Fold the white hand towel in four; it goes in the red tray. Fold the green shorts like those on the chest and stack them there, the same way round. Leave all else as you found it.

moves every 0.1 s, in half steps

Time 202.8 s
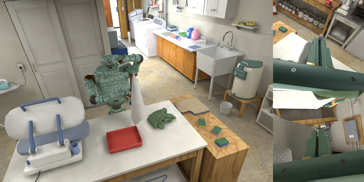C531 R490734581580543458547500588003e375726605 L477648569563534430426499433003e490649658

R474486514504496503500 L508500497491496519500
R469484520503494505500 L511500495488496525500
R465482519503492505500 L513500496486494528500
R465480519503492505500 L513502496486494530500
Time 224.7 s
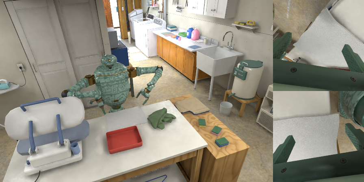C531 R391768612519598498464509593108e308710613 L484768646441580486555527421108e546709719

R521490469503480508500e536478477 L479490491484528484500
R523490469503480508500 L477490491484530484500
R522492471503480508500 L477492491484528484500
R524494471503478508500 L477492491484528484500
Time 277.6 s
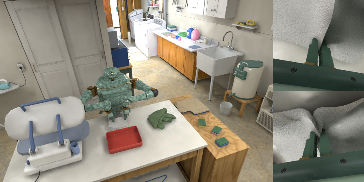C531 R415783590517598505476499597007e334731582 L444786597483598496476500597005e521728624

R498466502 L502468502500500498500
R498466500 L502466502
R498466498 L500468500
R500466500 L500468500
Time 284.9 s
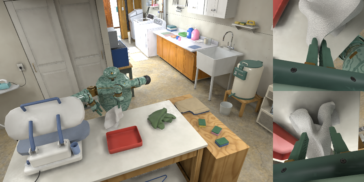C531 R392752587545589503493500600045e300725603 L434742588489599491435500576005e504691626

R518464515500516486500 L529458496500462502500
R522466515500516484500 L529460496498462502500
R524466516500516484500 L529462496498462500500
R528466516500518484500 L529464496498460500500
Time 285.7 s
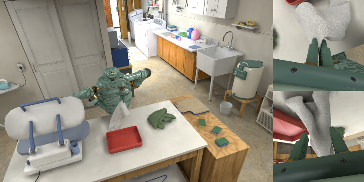C531 R403739592562577488519500598045e301722602 L447726585495599485405500530005e506679638

R535470509496518485500 L525468495496462499500e507494511
R538472505496518485500 L525470495496462499500e503496507
R540474506496518485500 L525470495496462499500e503496508
R542474506496518487500 L523470495496462499500e501494508
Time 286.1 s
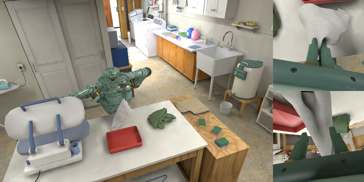C531 R410733593567571478531500595045e306719598 L451720584500598482400501506005e507678640

R544474506494518487500 L523472495496462499500e499494506
R546476506494518487500 L521474495496464499500e497494506
R546478505496520487500 L521476497494464499500e497494506
R548478505495520489500 L521476497494462497500e495494503
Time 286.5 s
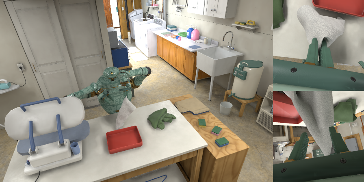C531 R419728594569564466543500590045e316713592 L456715583505598480402501479005e507676641

R550478505493518489500 L521476497494462497500e493492503
R552480503493518489500 L519478497496462497500e489488508
R550482501493518489500 L519482497496464497500e489488508
R542486502493516491500 L514484498496470499500e491492505
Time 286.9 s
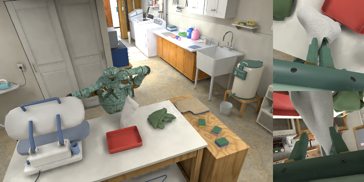C531 R430724595568557454556499583045e330705588 L461710582512597479412501453005e505674642

R530490502495512495500 L510488499496478499500e496496501
R516494502496506497500
hold
L498500502500498500500
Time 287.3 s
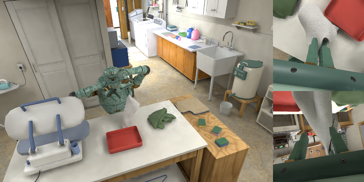C531 R435723595567553448562500579045e336702587 L462709582515597479419500442005e504674642

L500498502
hold
hold
hold
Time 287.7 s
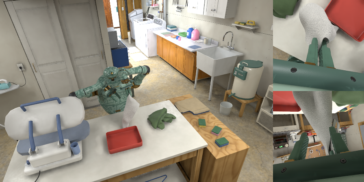C531 R435723595567553448562500579045e336702587 L463709582515597479419500441005e504674643

hold
hold
hold
hold
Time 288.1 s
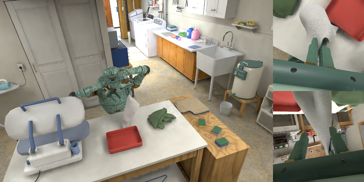C531 R435723595567553448562500579045e336702587 L463709582515597479419500441005e504674643

hold
hold
hold
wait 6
R500498502
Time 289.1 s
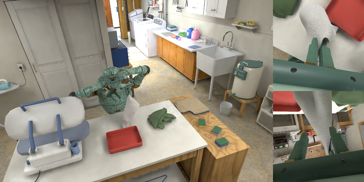C531 R435723595567553448562500579045e336702587 L463709582515597479419500441005e504674643

R500488502e502500498 L500488502e495486507
R499474504e504492501 L499474504e490468517
R499460506e501480506 L497458506498500500500e485452522
R499450506e499472510 L497448508e483448520
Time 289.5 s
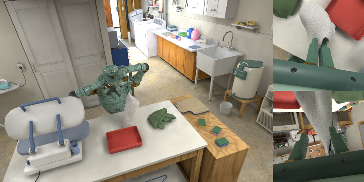C531 R435716595567553448561500579045e337700588 L462702582515596479419500442005e502668645

R499444504e498468512 L499442504e486456510
R500450502e498468512 L500448500e489460507
R500456500e496468512 L500456500e486454512
R500456500e496468512 L500456502e486454514
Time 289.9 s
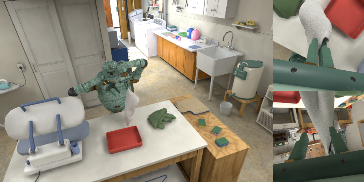C531 R435706596567553448561500579045e336693590 L462691582515597479419500442005e499658648

R500456502e496468512 L500456502e486454512
R500460500e497470510 L500460500e486454512
R500460500e497470510 L500460498e486454510
R498456500e497468510 L500456498e489458507
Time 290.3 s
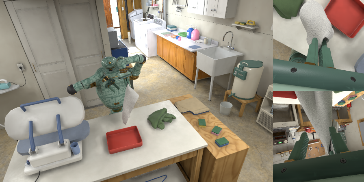C531 R435697596567553448561500579045e335686592 L462683582515597479419500442005e496648650

R500456500e499470510 L500456500e489458507
R500464498e499474508 L500464500e491462505
R500478498e499480506 L500476498e498468502
R500490498e500494502 Le500482498
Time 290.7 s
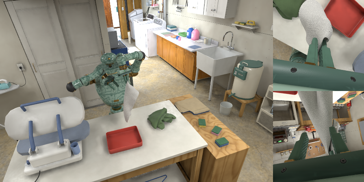C531 R435690595567553448561500579045e335680594 L462676582515596479419500442005e495640651

R500498500
L502500500
hold
hold
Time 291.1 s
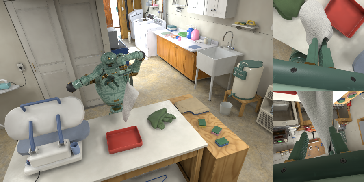C531 R435690595567553448561500579045e335680594 L463676581515596479419500442005e495640651

hold
hold
hold
hold
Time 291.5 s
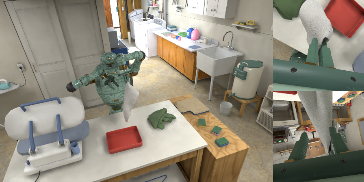C531 R435690595567553448561500579045e335680594 L463676581515596479419500442005e495640651

hold
hold
hold
hold
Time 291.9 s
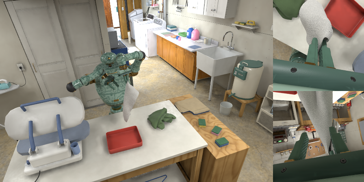C531 R435690595567553448561500579045e335680594 L462676582515596479419500442005e495640651

hold
hold
hold
hold
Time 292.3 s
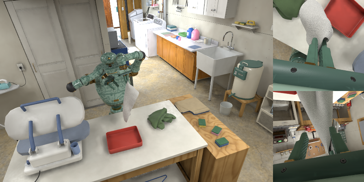C531 R435690595567553448561500579045e335680594 L462676582515596479419500442005e495640651

hold
hold
hold
hold
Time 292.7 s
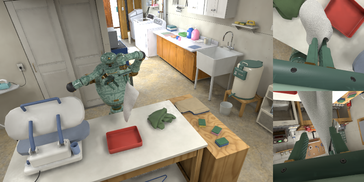C531 R435690595567553448561500579045e335680594 L462676582515596479419500442005e495640651

hold
hold
hold
hold
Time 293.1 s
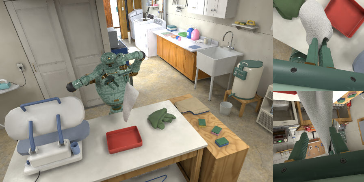C531 R435690595567553448561500579045e335680594 L462676582515596479419500442005e495640651

hold
hold
hold
hold
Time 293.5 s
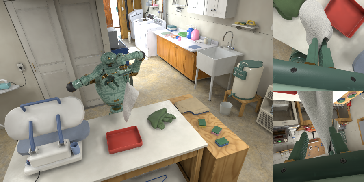C531 R435690595567553448561500579045e335680594 L463676582515596479419500442005e495640651

hold
hold
hold
hold
hold
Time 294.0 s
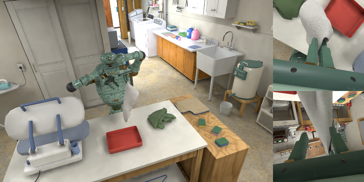C531 R435690595567553448561500579045e335680594 L463676582515596479419500442005e495640651

hold
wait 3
R512498504498500498495
R523498505499500496500
R537498509497498493500
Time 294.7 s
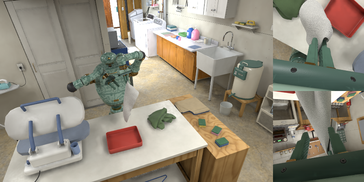C531 R438690595568552448561500579040e337680593 L462676582515596479419500442005e495640651

R547498511493496493500
R553498510493496491500
R553498508495498491500
R552500505495498493500
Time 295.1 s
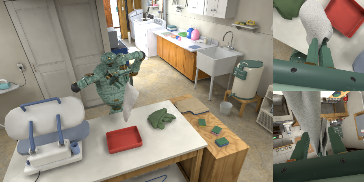C531 R449690597572546447560499580040e347681592 L462676582515596479419500442005e495640651

R552502503495498495500
R549506497
R546510490498500498500
R541516480e524504499
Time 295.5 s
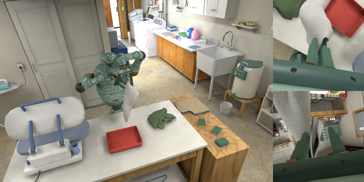C531 R459691596573543447559500581040e357682591 L463676582515596479419500442005e495640651

R534518473e512500500
R522516475e506506499
R513514482e502508498
R507506491
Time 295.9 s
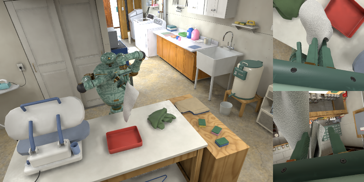C531 R465695591573543446559500581040e359683591 L463676582515596479419500442005e495639651

hold
hold
hold
hold
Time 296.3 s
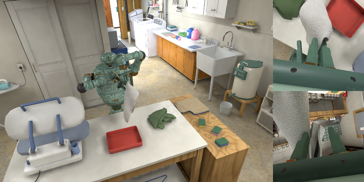C531 R465695590573542446559500581040e359683591 L463676582515596479419500442005e495639651

hold
R498498502
hold
hold
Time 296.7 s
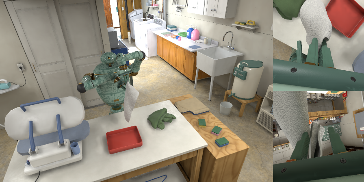C531 R465695590573542446559500581040e359683591 L463676582515596479419500442005e495639651

R500498500
hold
hold
hold
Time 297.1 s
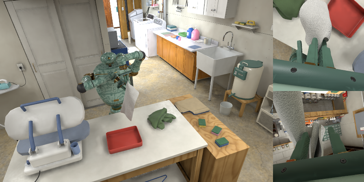C531 R465695590573542446559500581040e359683591 L463676582515596479419500442005e495639651

hold
hold
hold
hold
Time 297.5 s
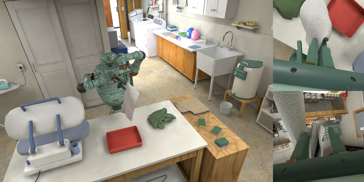C531 R465695590573542446559500581040e359683591 L463676582515596479419500442005e495639651

hold
hold
hold
hold
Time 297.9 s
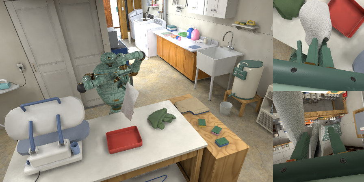C531 R465695590573542446559500581040e359683591 L463676582515596479419500442005e495639651

hold
hold
hold
hold
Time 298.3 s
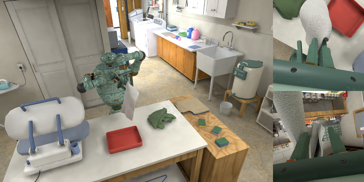C531 R465695590573542446559500581040e359683591 L463676582515596479419500442005e495639651

hold
hold
hold
hold
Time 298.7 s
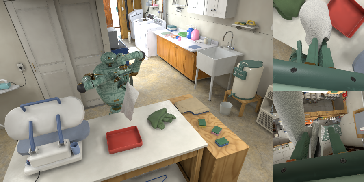C531 R465695590573542446559500581040e359683591 L463676582515596479419500442005e495639651

hold
hold
hold
hold
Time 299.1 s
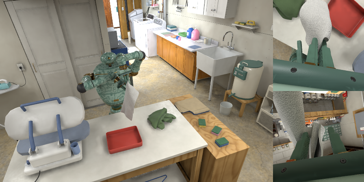C531 R465695590573542446559500581040e359683591 L463676582515596479419500442005e495639651

hold
hold
hold
hold
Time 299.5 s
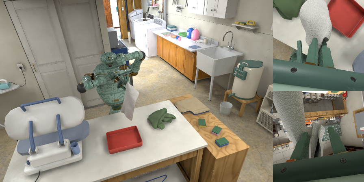C531 R465695590573542446559500581040e359683591 L463676582515596479419500442005e495639651

hold
hold
hold
hold
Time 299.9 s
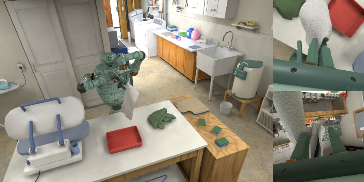C531 R465695590573542446559500581040e359683591 L463676582515596479419500442005e495639651

R507502497
R514506490
R523510483
R527512480
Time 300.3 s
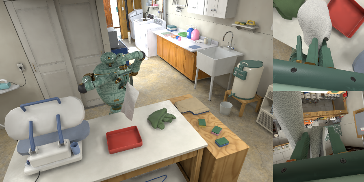C531 R469697587573542446559500581040e361684591 L463676582515596479419500442005e495639651

R530514476
R530514476
R525512481
R516508488
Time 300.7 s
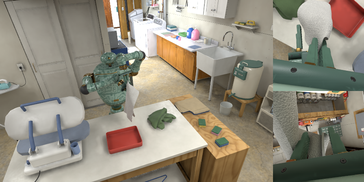C531 R475700582573543447559500581040e365687591 L463676581515596479419500442005e495639651

R509502495
hold
hold
L500498500502498500500
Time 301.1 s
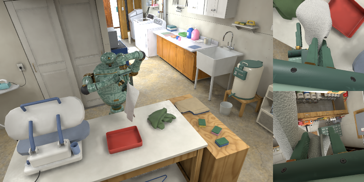C531 R475700582573542446559500581040e366688591 L463676582515596479419500442005e495639651

hold
hold
hold
hold
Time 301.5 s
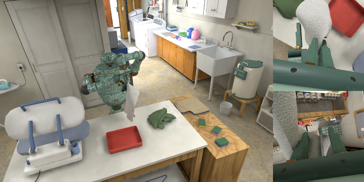C531 R475700582573542446559500581040e366688591 L463676581515597480419500441005e495639651

hold
hold
hold
hold
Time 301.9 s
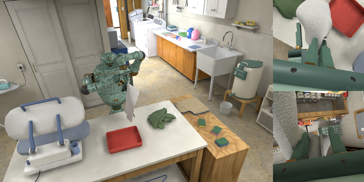C531 R475700582573542446559500581040e366688591 L463676581515597480419500441005e495639651

hold
hold
hold
hold
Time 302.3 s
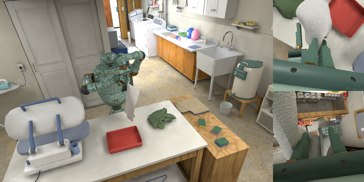C531 R475700582573542446559500581040e366688591 L463676581515597480419500441005e495639651

hold
R500500502500500500490
R500500502500500500490
R500500502500500500490
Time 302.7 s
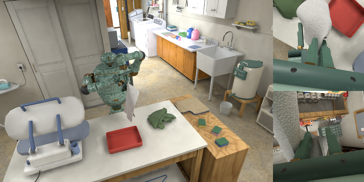C531 R475700582573542446559500581030e366688591 L463676581515597480419500441005e495639651

R500498502500500500490
R500498500500500500490
R500498500500500500490
R500500502500500500493
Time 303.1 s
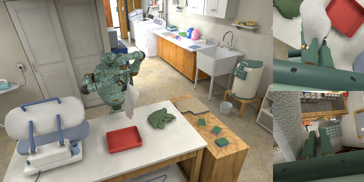C531 R475700582573542446559500581010e366688591 L463676581515597480419500441005e495639651

R500500502500500500495
hold
hold
hold
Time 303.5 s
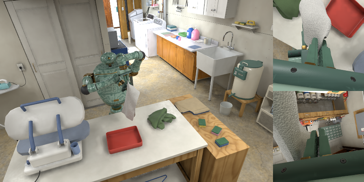C531 R475700582573542447559500581005e366688591 L463676581516597480419501441005e495639651

hold
R500498502500500500490
hold
hold
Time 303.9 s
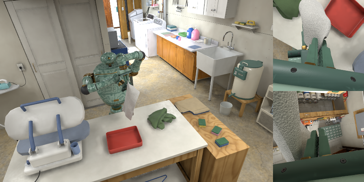C531 R475700582573542447559500581004e366688591 L463676581515597480419501441005e495639651

R500500500
hold
hold
hold
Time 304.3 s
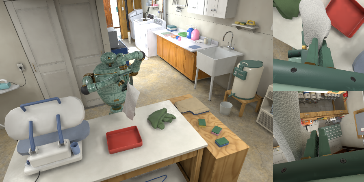C531 R475700582573542447559500581004e366688591 L463676581516597480419501441005e495639651

hold
hold
hold
hold
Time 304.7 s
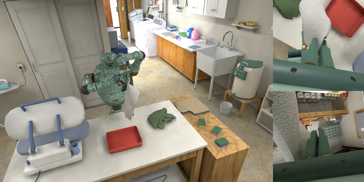C531 R475700582573542447559500581004e366688591 L463676581516597480419501441005e495639651

hold
hold
hold
hold
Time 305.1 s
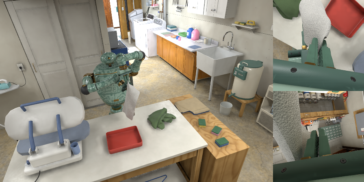C531 R475700582573542447559500581004e366688591 L463676581516597480419501441005e495639651

hold
hold
hold
hold
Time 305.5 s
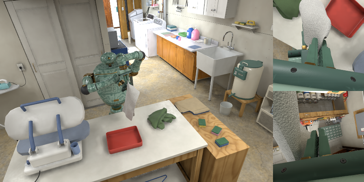C531 R475700582573542447559500581004e366688591 L463676581516597480419501441005e495639651

hold
hold
hold
hold
